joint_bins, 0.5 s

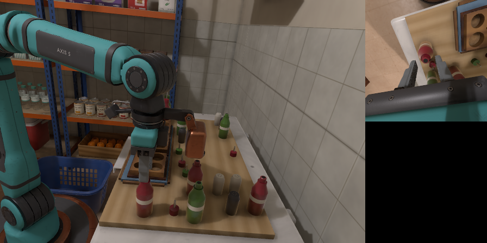R joints 24 -8 104 0 84 -24, 531 -209 147, 0 0 -100, 0 100 0, 40. Camera 603 -657 472, 0 92 -39, 99 4 9

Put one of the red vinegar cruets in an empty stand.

128 128 132 128 124 128 93
